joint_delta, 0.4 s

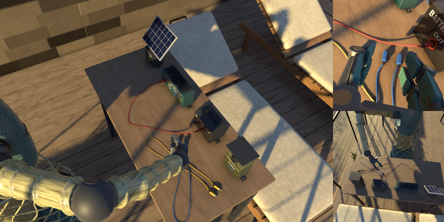R joints 131 47 13 99 26 -26 71, 817 -351 93, 44 63 -64, 82 -58 -1, 52. Torso joints 647. Base. Camera 410 -889 1277, 31 50 -81, 86 -51 1

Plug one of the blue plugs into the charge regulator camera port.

R449535552483503479452500 B500500500
